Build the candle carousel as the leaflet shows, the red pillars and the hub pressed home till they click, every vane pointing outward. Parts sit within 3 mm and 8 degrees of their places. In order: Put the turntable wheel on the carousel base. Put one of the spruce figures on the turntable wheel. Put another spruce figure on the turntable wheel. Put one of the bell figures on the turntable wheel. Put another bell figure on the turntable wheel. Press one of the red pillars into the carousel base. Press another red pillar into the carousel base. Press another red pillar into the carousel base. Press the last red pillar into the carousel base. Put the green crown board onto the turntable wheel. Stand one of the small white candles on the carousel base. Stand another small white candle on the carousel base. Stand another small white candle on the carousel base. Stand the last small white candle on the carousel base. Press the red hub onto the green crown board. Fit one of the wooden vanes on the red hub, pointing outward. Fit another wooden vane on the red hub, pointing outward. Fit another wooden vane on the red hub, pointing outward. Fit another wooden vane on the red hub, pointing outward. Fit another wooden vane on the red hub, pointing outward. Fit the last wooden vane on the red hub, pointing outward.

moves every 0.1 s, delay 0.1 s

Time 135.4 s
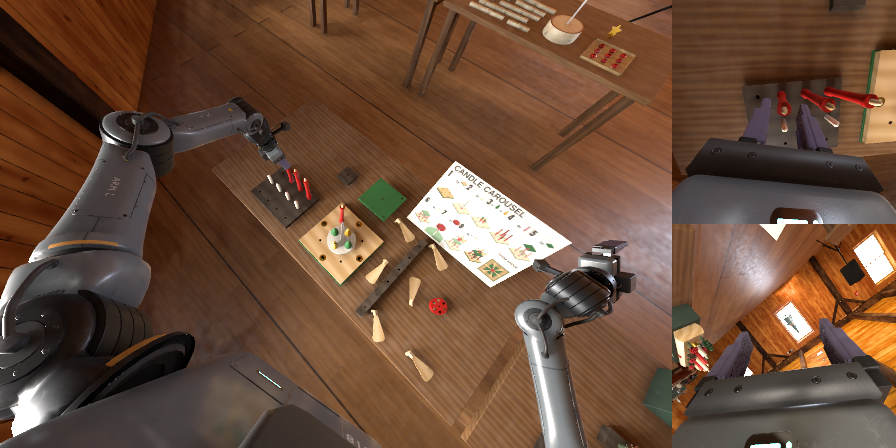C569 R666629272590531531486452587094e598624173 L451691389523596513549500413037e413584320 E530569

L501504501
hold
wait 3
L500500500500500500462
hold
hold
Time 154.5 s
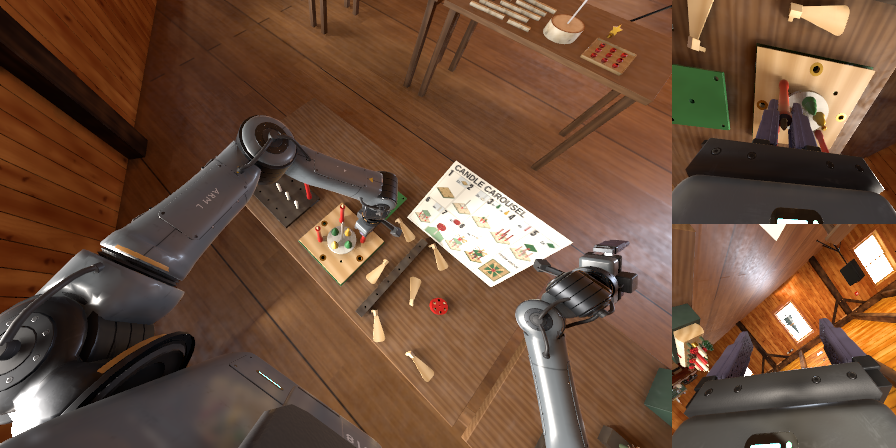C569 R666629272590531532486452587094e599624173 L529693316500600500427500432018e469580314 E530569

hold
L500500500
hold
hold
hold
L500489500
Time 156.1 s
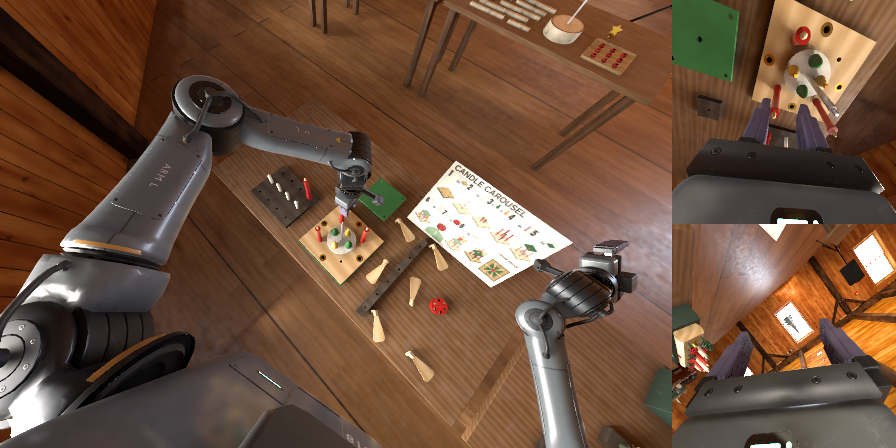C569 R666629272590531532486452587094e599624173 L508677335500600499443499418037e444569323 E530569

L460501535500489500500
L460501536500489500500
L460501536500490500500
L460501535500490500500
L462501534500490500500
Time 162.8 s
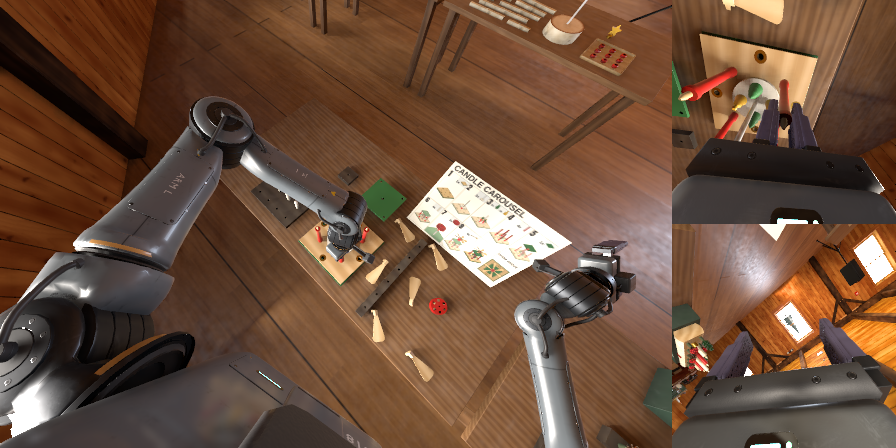C569 R666629272590531532486452587094e598624173 L506687294501600500427500431018e450577321 E530569

hold
L500503499501500501500
L500506499e507502498
L500507499e505500499
L500505500e503501499
L500504500e499503500
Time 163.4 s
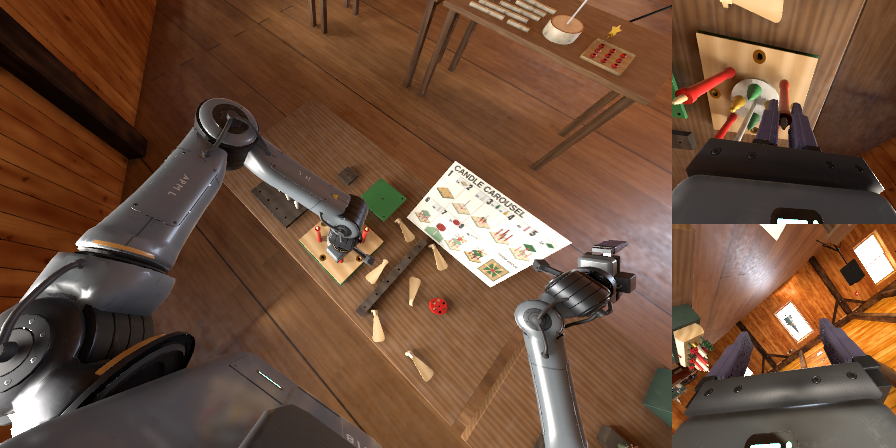C569 R666629272590531532486452587094e598624173 L506689294499600501427500431018e452577321 E530569

L501503500
L500502500
hold
hold
L500504500
L500507500
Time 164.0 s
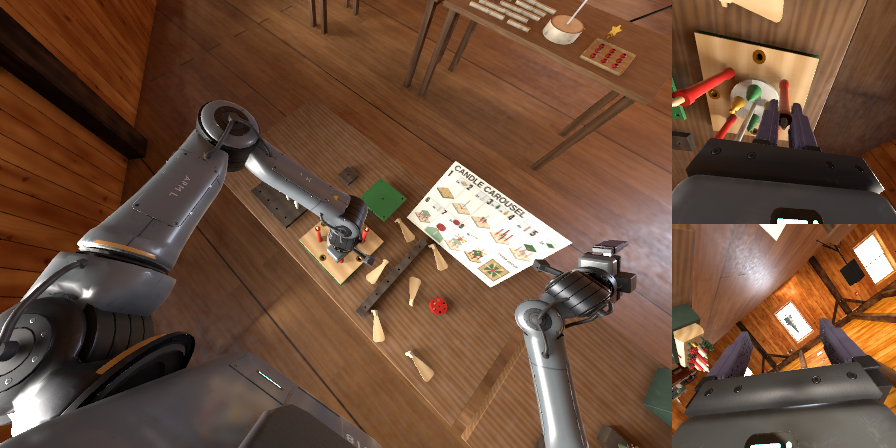C569 R666629272590531532486452587094e598624173 L506690294500600501427501431018e452579321 E530569

L500508499
L500508500
L500507500
L499509500
hold
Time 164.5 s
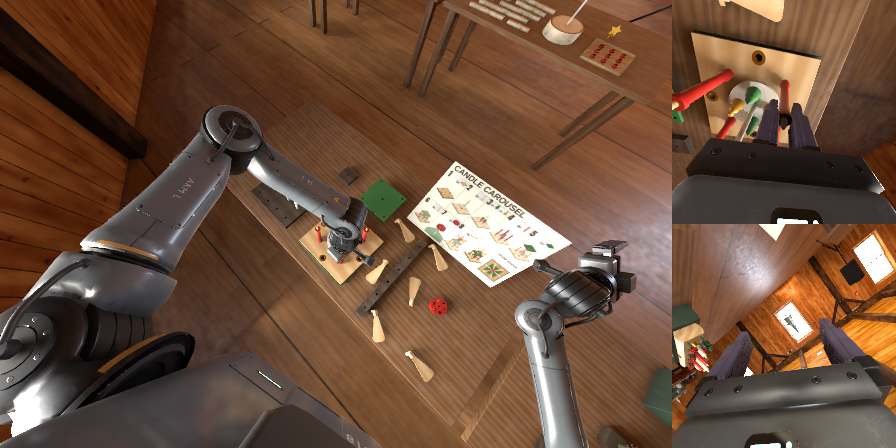C569 R666629272590531532486452587094e598624173 L506693294500600501427500432019e453580320 E530569

hold
hold
L499504499
L499502499
L500500499
L500498499
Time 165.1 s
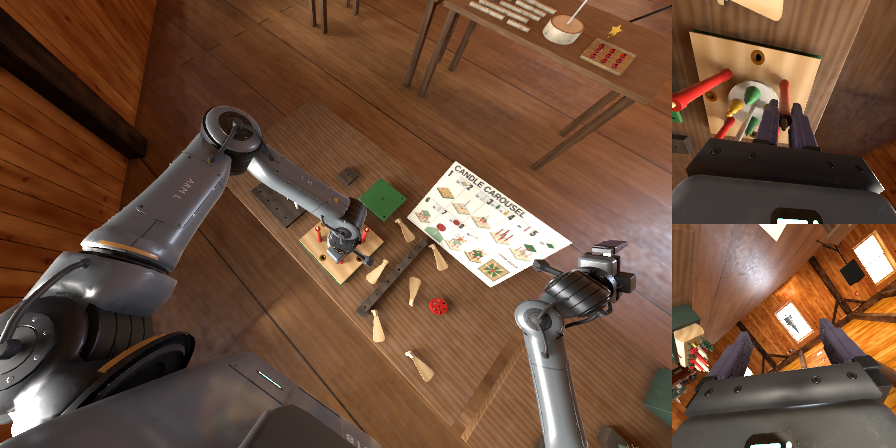C569 R666629272590531532486452587094e598624173 L506693294500600501427501431018e453580320 E530569

hold
hold
hold
L500499500500500500511
L500500500
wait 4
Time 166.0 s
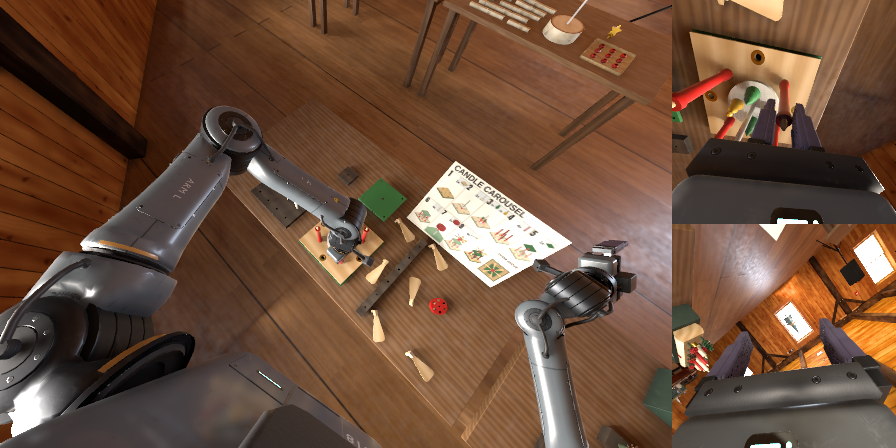C569 R666629272590531532486452587094e598624173 L506693294500600501427501431029e453580320 E530569

L500500500
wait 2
L500489500
L500477500
L500464500
L500455499
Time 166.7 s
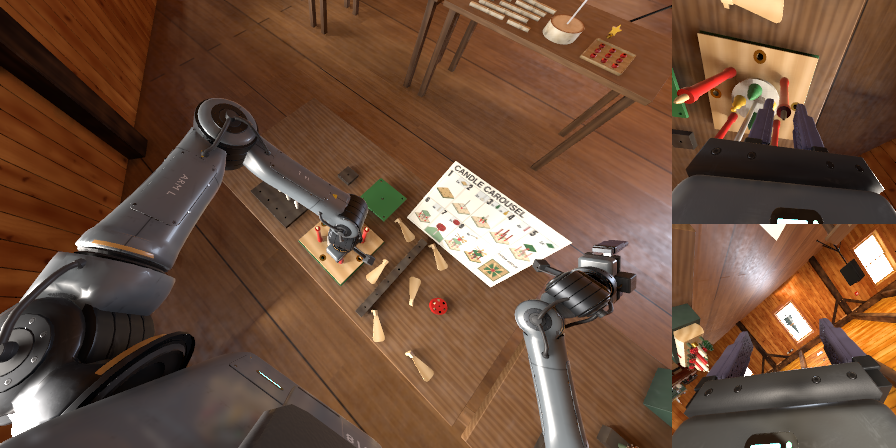C569 R666629272590531532486452587094e598624173 L506684294500600501427501431029e451575322 E530569

L501449500
L500447500
L500447500e493463501
L500449500e494463499
L500457501e495463497
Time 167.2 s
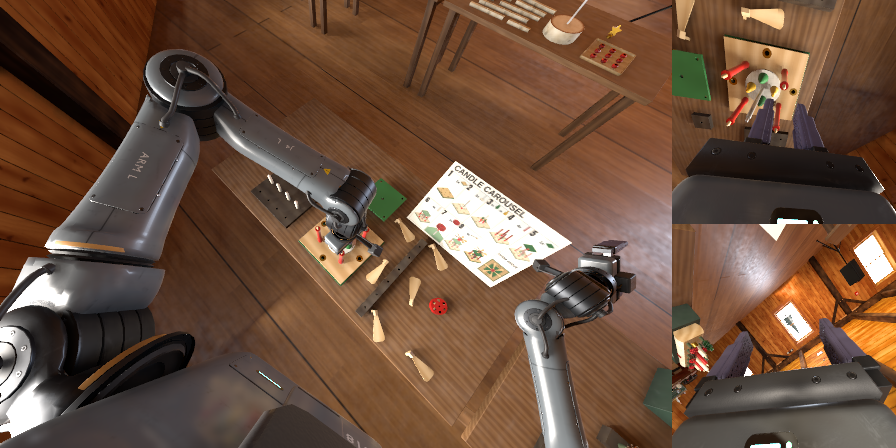C569 R666629272590531532486452587094e598624173 L506655294500600502427501431029e446556323 E530569

L500467500e498468495
L500478500e499480496
L500488499e499491498
L500496499
L500499500
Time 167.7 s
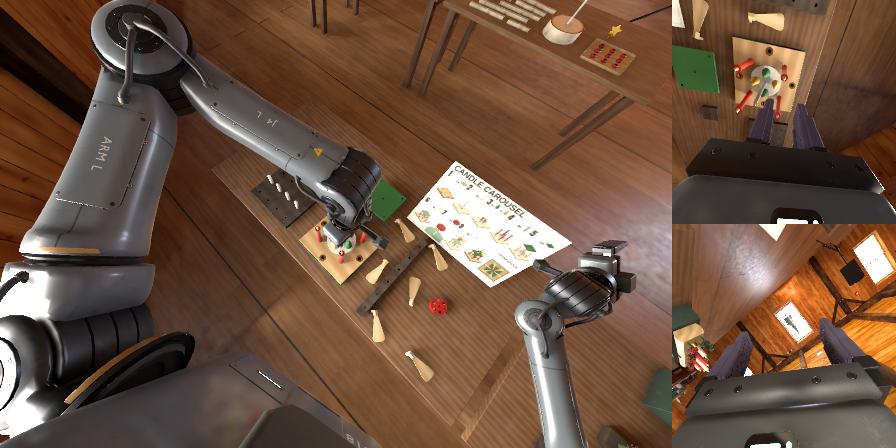C569 R666629272590531532486452587094e598624173 L506644294500600501427501431029e445546321 E530569

hold
hold
B500502495
B501507482
B503515465
B504521450
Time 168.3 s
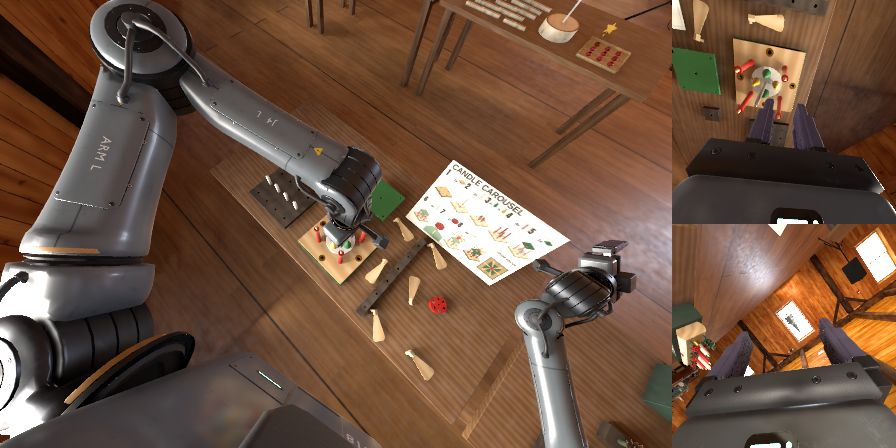C569 R666629272590531532486452587094e598624173 L506644294500600501427501431029e445546321 E530569

B504524442
B504524441
B504521448
B503516460
B502509478
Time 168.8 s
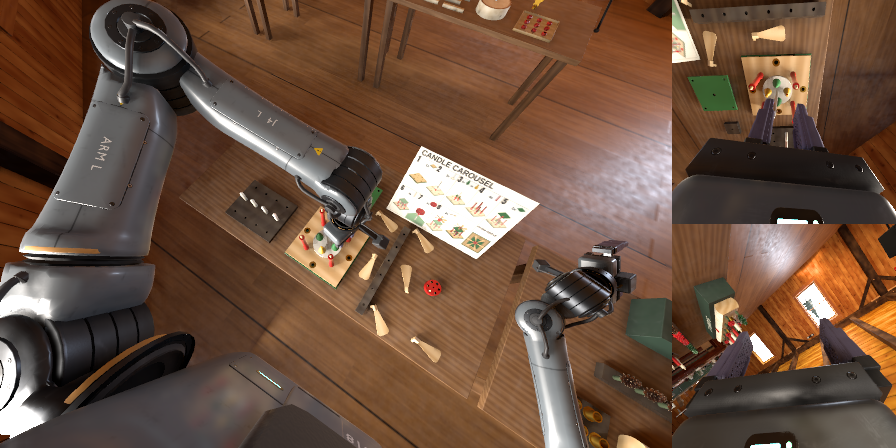C569 R666629272590531532486452587094e597624172 L506644294500600501427500431029e446546322 E530569

hold
hold
hold
hold
hold
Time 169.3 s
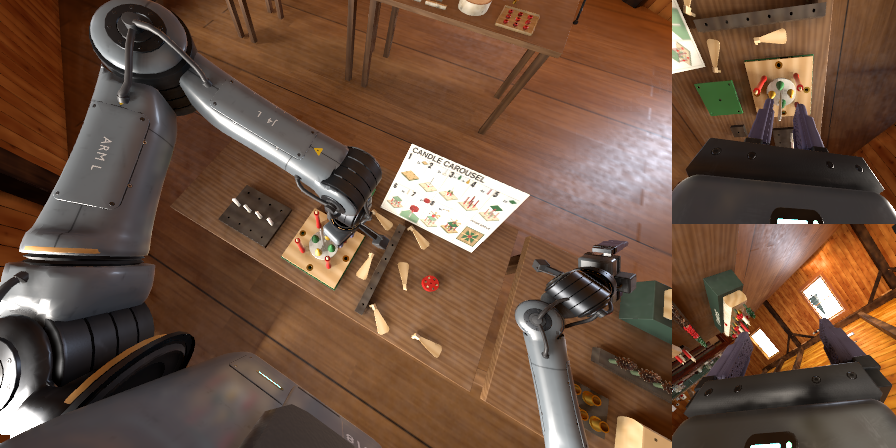C569 R666629272590531532486452587094e598624173 L506644294500600501427501431029e445546321 E530569

hold
R500503500e500503500 L500503500e500503500
R500510500e500510500 L500510500e500510500
R500517500e500517500 L500516500e500516500
R500521500e500521500 L500521500e500521500
R500525500e499523500 L500525500e501524500
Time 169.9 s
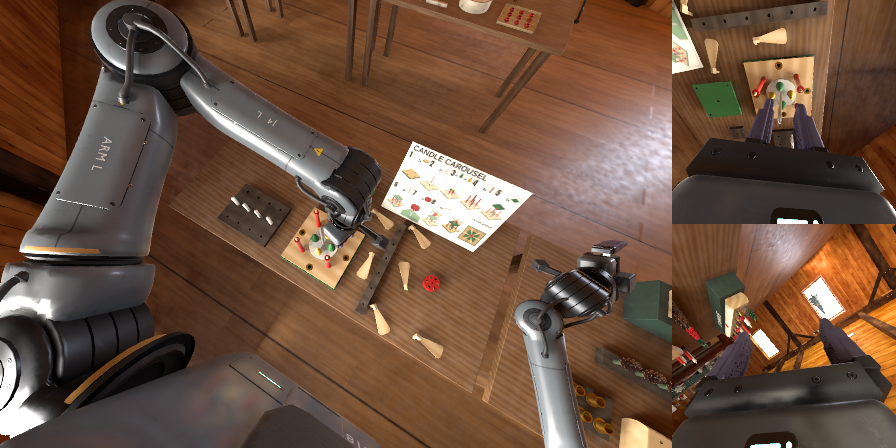C569 R666630272590531532486452587094e598625173 L506644294500600501427501431029e445546321 E530569

R500526500e498523499 L500527500e501525501
R500523500e499521499 L500523499e501522500
R500520500e500520500 L500520499e500520500
R500519500e500520500 L500519500e500520500
R500519500e500520500 L500520500e500520500
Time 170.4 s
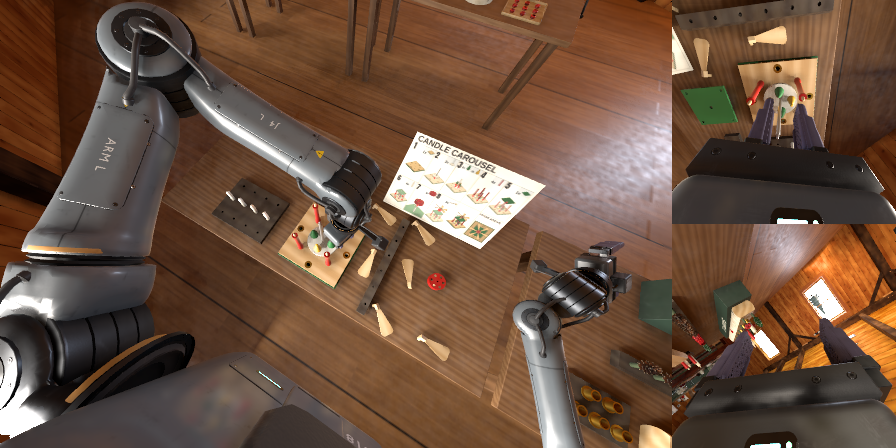C569 R666631272590531532486452587094e598626173 L506646294500600501427501431029e446548321 E530569

R500519500e500520500 L500520500e500520500
R500520500e500520500 L500520500e500520500
R500520500e500520500 L500519500e500520500
R500520500e500520500 L500520500e500520500
R500519500e500520500 L500519500e500519500
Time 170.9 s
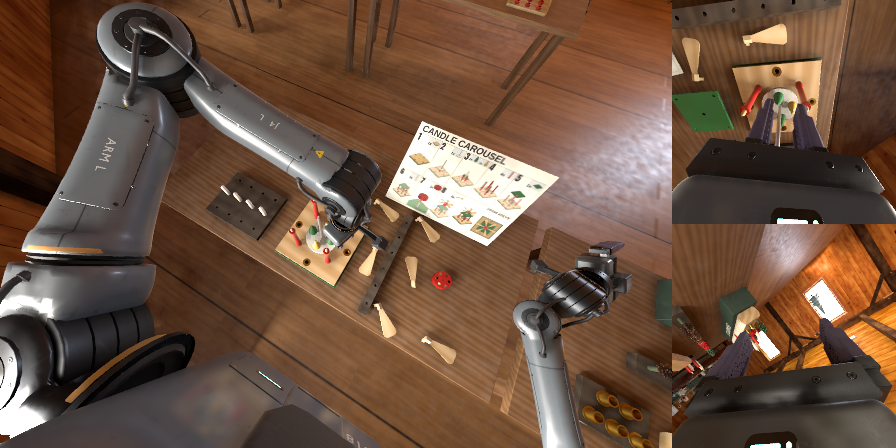C569 R666631272590531532486452587094e598626173 L506646294500600501427501431029e446548321 E530569

R500517500e501519500 L500517500e499518500
R500512500e502517500 L500512500e498515499
R500506500 L500506500
R500501500
hold
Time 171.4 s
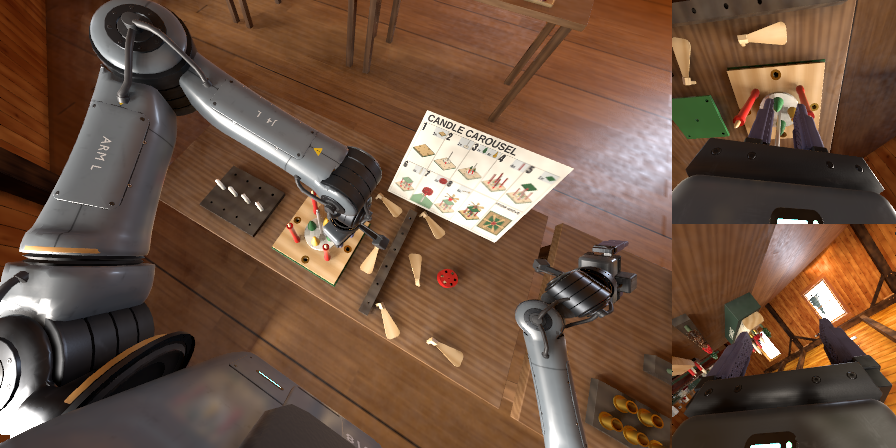C569 R666629272590531532486452587094e598624173 L506644294500600501427501431029e445546321 E530569

hold
L500500500
hold
L500496501499497501500
L499491501497494502500e498490498
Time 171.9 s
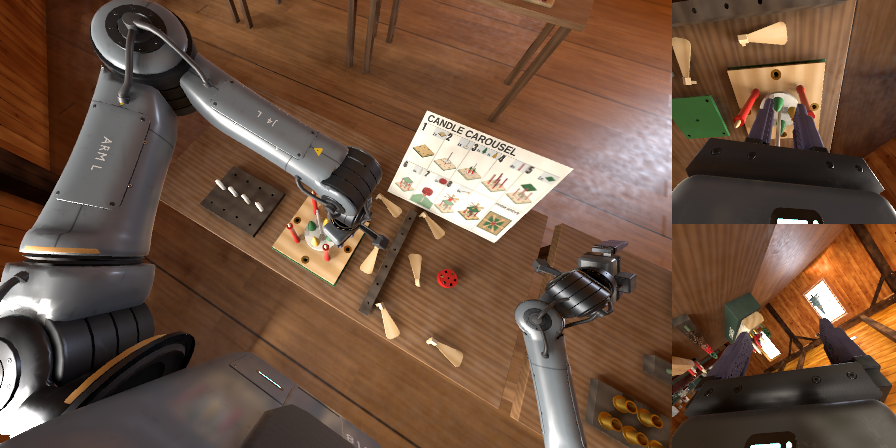C569 R666629272590531532486452587094e598625173 L506644294499600501428500431029e445546321 E530569

L498489505496491502500e495484497
L496491511496489502500e491489498
L494497517494487502500e487500501
L493504520493485503500
L494508522492484503500
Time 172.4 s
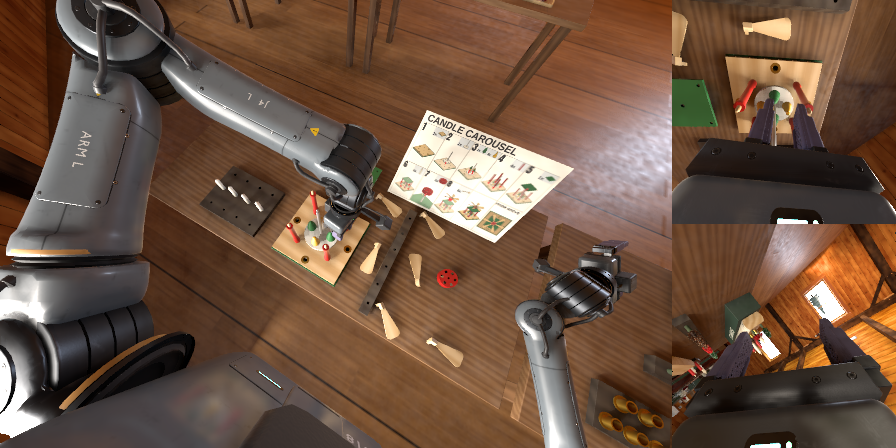C569 R666629272590531532486452587094e598624173 L504640300496600491443491418029e440543321 E530569

L494509522492483502500
L493509523492483501500
L493509523492484501500
L494509523492483500500
L495509522492483500500
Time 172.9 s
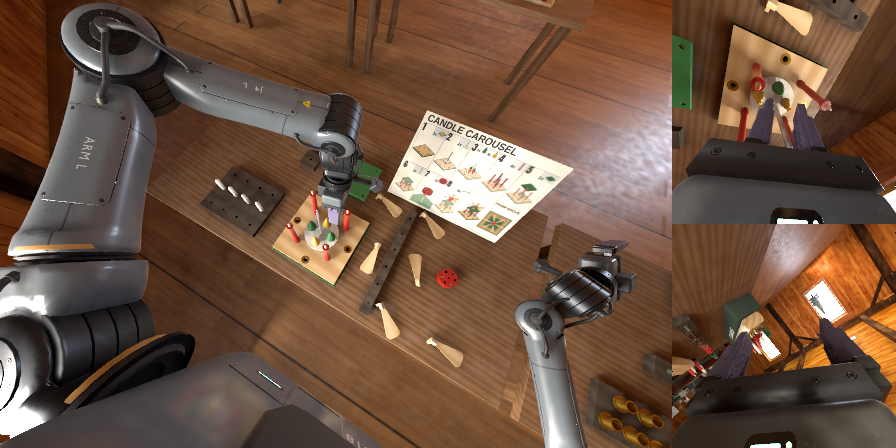C569 R666629272590531532486452587094e598625173 L501645312498597475472475407029e433550323 E530569

L495509523492484499500
L496508523493484499500
L495508523493483498500
L495509523492483498500
L495509524492483497500
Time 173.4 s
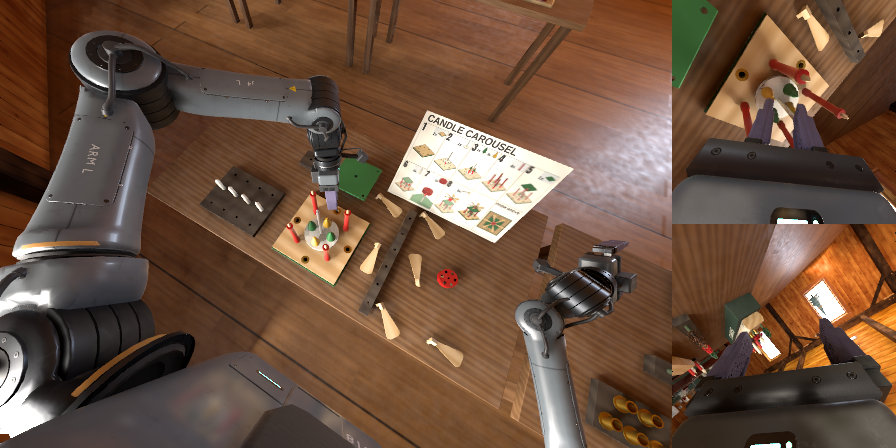C569 R666629272590531532486452587094e598625173 L498649325511592462502461408029e427557324 E530569

L497508524493483496500
L496508524493483496500
L496508524493484496500
L496508524494484496500
L497508525494483495500
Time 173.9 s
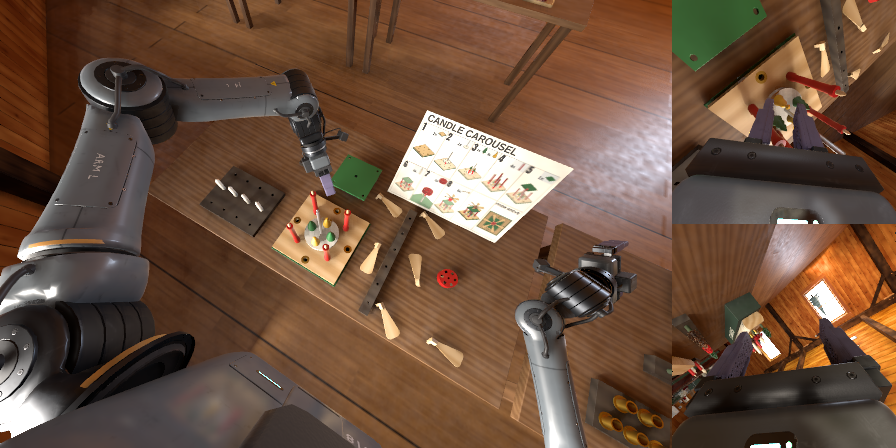C569 R666629272590531532486452587094e598625173 L496654338530584455527447419029e421565324 E530569

L496508526494483494500
L496508526495483494500
L497508525495483494500
L497509525495483493500
L497510525496483493500
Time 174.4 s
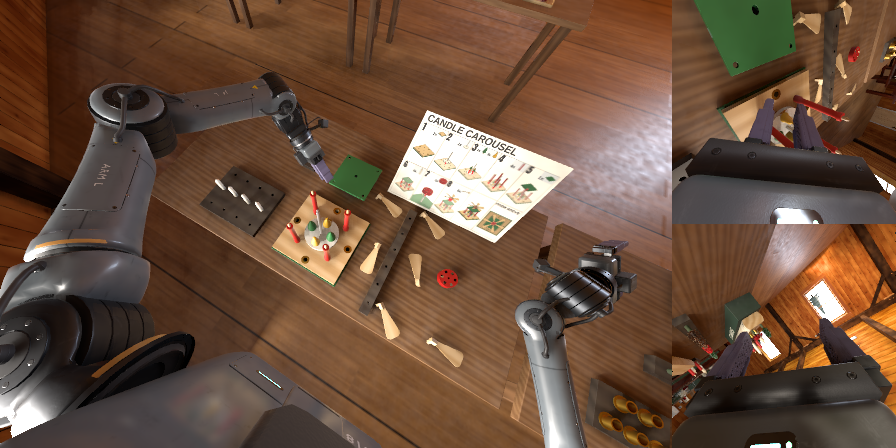C569 R666629272590531532486452587094e598625173 L494658353553575460544435438029e416574322 E530569

L496512525496483493500
L498515522497483492500
L498519520498483492500
L498522517498483492500
L500523513498483492500
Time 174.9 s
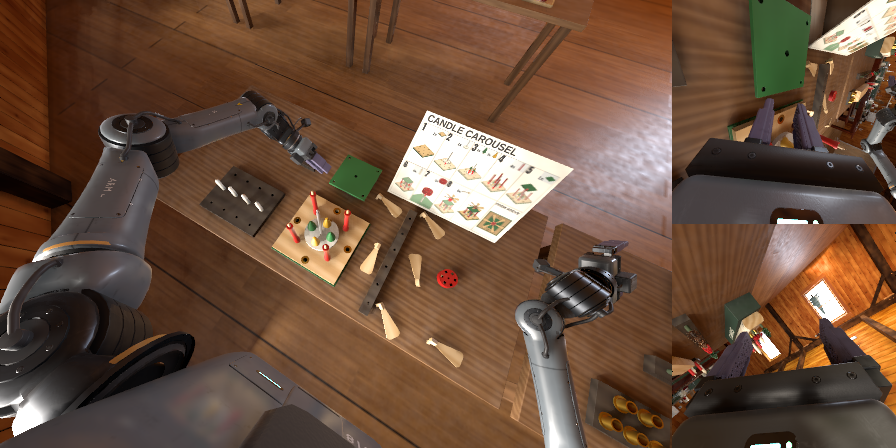C569 R666629272590531532486452587094e598625173 L493667365573564476551425458029e409587318 E530569

L500520509499485493500
L500516505500489495500
L501512503500493497500
L501509501500497498500
L501505501
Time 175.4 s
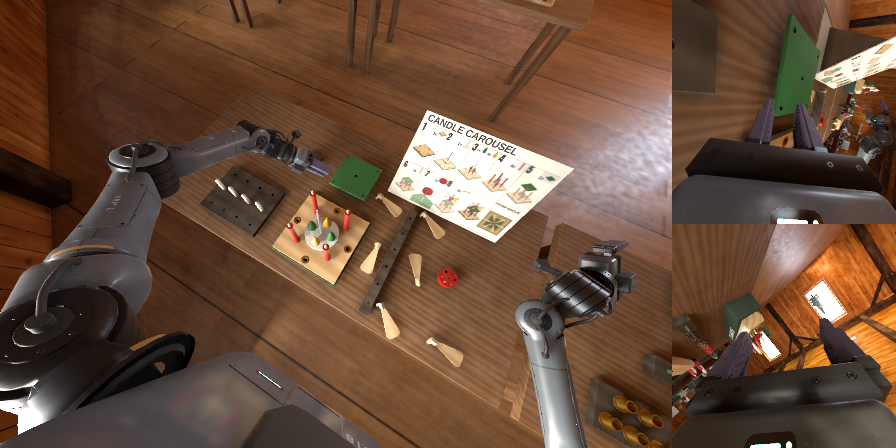C569 R666629272590531532486452587094e598624173 L493676369583556491551419470029e405596314 E530569

hold
hold
hold
hold
L507503503
L514506506
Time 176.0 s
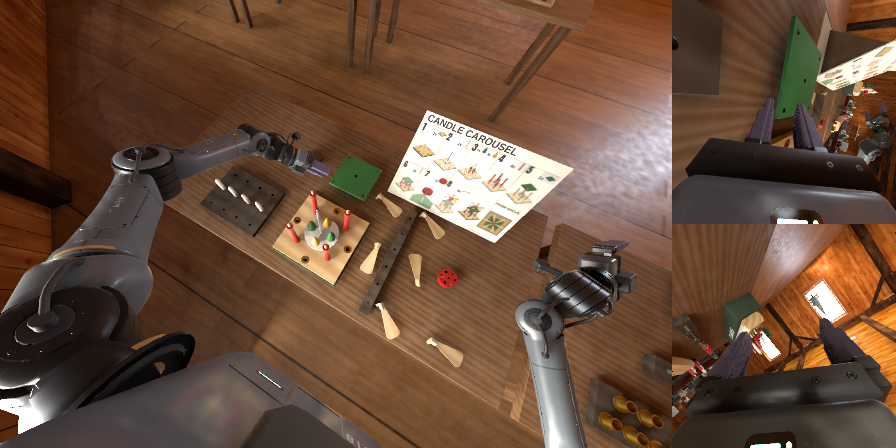C569 R666629272590531532486452587094e598624173 L494677369583555491551419470029e407597314 E530569

L520508507
L521509506501499500500
L519510503
L514510500
L510508499
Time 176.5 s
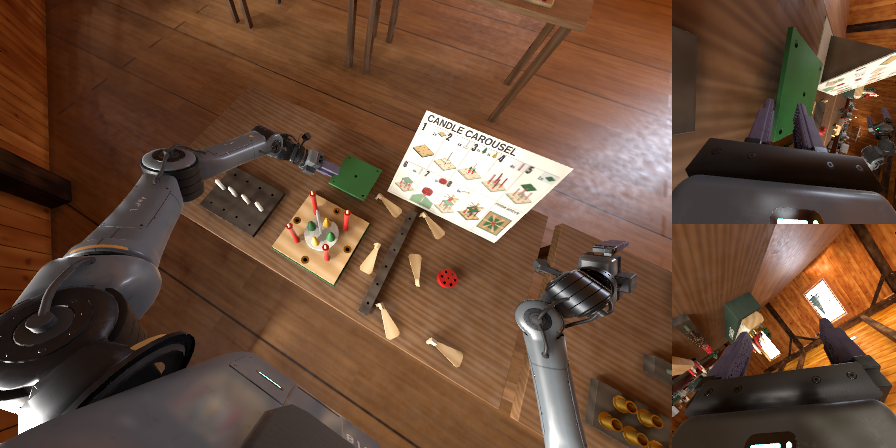C569 R666629272590531531486452587094e598625173 L503682372583555492551419470029e419601315 E530569

L506504499499500500500
L503498500497500496500
L501493500495500491500
L501489499493500487500
L502486499492500485500
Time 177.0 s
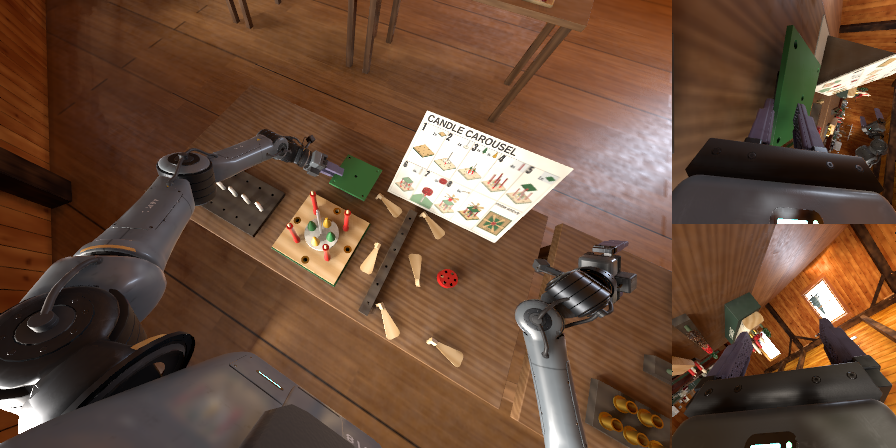C569 R666629272590531532486452587094e598625173 L506681371588547489543413475030e423604314 E530569

L502486499491500485500
L501487500492500486500
L501492500496500491500
L501498500499500497500
L500500500
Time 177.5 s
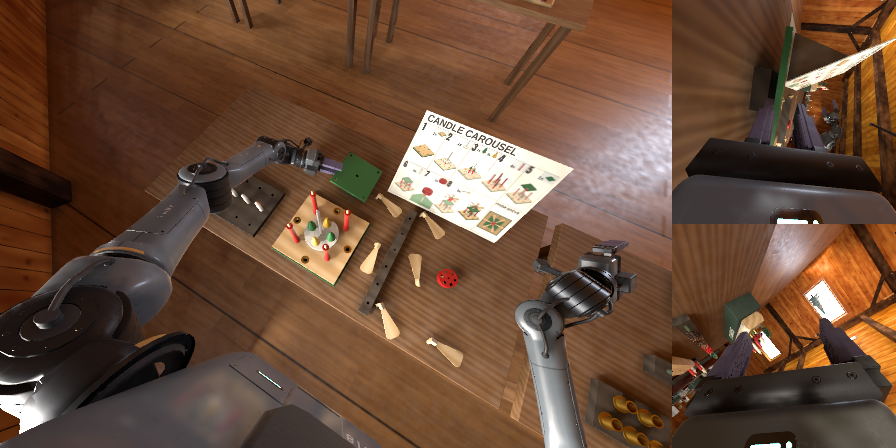C569 R666629272590531532486452587094e598624173 L506675371596525484523404486030e429608312 E530569

hold
L500500500500500500470
hold
hold
hold
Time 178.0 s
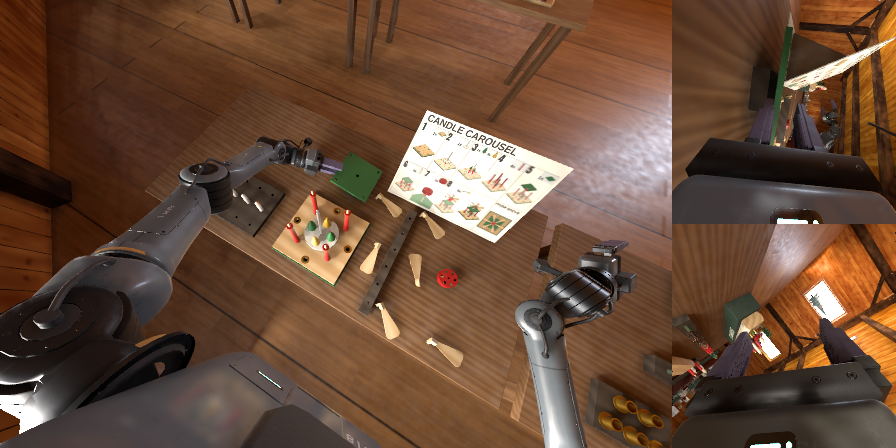C569 R666629272590531532486452587094e598625173 L506675371596525484523404486013e429608312 E530569

hold
hold
hold
hold
R493499502501497502500 L500490500
R485498504503493504500 L499478500
